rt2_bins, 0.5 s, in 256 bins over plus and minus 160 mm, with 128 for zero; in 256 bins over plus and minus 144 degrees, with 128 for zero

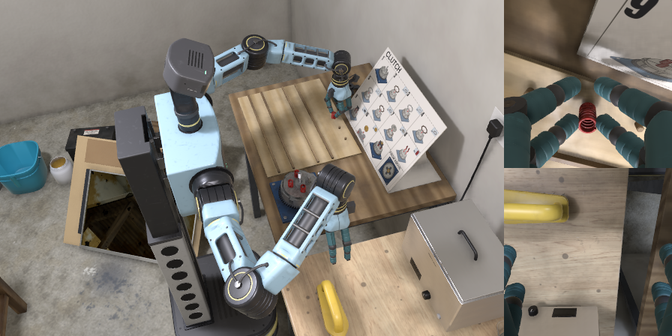R 340 -360 252, 0 0 -100, 0 100 0, 112, tips 19 -66 131, 19 66 131, -19 66 131, -19 -66 131. L 602 287 39, 0 0 -100, 36 -93 0, 10, tips 18 12 131, 19 -13 131, -19 -15 131, -19 15 131. Base. Camera 70 -996 1335, 9 64 -76, 97 -23 -8

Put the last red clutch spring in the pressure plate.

0 128 128 128 128 128 128 0 128 128 128 128 128 128 128 128 128 128 128 128 124 123 151 128 128 128 241 128 128 128 128 128 128 128 128 128 128 128 128 128 128 128
